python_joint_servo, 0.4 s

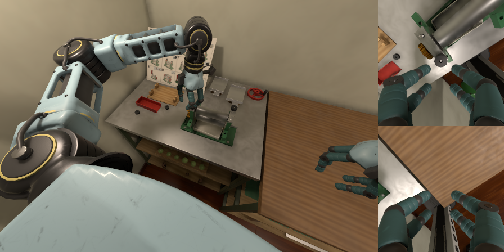R joints 85 73 -69 128 -82 103 -4, 371 -265 214, 0 0 -100, -51 -86 0, 32, tips 19 -24 131, 19 24 131, -19 24 131, -19 -25 131. L joints 93 51 -82 109 -82 105 -63, 426 204 203, -10 6 -99, -53 -85 0, 33, tips 19 24 131, 19 -24 131, -19 -24 131, -19 24 131. Torso joints 712. Base. Head 29 56. Camera 116 33 559, 49 27 -83, 48 -88 0
right.servo_j([1.486, 1.276, -1.212, 2.226, -1.424, 1.803, -0.077])
right.gripper.move(0.032)
right.move_thumb(0.019, -0.024, 0.131)
right.move_index(0.019, 0.024, 0.131)
right.move_middle(-0.019, 0.024, 0.131)
right.move_ring(-0.019, -0.025, 0.131)
left.servo_j([1.615, 0.887, -1.428, 1.898, -1.433, 1.834, -1.093])
left.gripper.move(0.033)
left.move_thumb(0.019, 0.024, 0.131)
left.move_index(0.019, -0.024, 0.131)
left.move_middle(-0.019, -0.024, 0.131)
left.move_ring(-0.019, 0.024, 0.131)
torso.move(0.712)
base.move(0.000, 0.000, 0.000)
head.move(0.498, 0.979)

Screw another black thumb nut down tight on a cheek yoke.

right.move_thumb(0.019, -0.025, 0.131)
right.move_middle(-0.019, 0.025, 0.131)
left.servo_j([1.639, 0.883, -1.417, 1.882, -1.408, 1.859, -1.072])
left.gripper.move(0.034)
left.move_thumb(0.019, 0.025, 0.131)
left.move_index(0.019, -0.025, 0.131)
left.move_middle(-0.019, -0.025, 0.131)
head.move(0.497, 0.979)
